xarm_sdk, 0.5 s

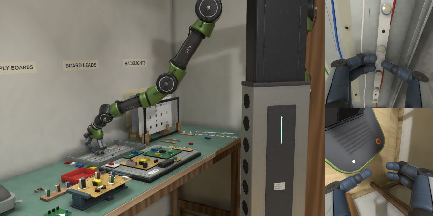R 127 -146 555, 13 66 -74, 39 65 65, 28, tips 0 -23 129, 12 22 131, -12 22 131. L 300 759 785, 5 4 -100, 68 73 6, 8, tips 0 13 129, 12 -12 130, -12 -12 130. Base. Camera -1396 683 1267, 98 -16 -15, -16 -99 -2
right.set_servo_cartesian([127.2, -145.6, 555.5, 138.8, -9.7, 157.6])
right.set_gripper_position(189)
right.move_thumb(0.0, -23.1, 129.4)
right.move_index(11.5, 21.9, 130.6)
right.move_middle(-11.5, 22.2, 130.9)
left.set_servo_cartesian([300.2, 759.2, 785.0, 176.3, 0.2, 137.3])
left.set_gripper_position(56)
left.move_thumb(0.0, 13.4, 129.2)
left.move_index(11.5, -12.0, 130.4)
left.move_middle(-11.5, -12.0, 130.5)
base.move(0.0, 0.0, 0.0)

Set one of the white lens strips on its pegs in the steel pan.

right.set_gripper_position(191)
right.move_thumb(0.0, -23.2, 129.4)
right.move_index(11.5, 21.8, 130.6)
right.move_middle(-11.5, 22.3, 130.9)
left.set_servo_cartesian([299.4, 758.4, 783.9, 176.2, 0.2, 137.3])
left.set_gripper_position(30)
left.move_thumb(0.0, 12.4, 129.2)
left.move_index(11.5, -11.0, 130.4)
left.move_middle(-11.5, -11.0, 130.5)
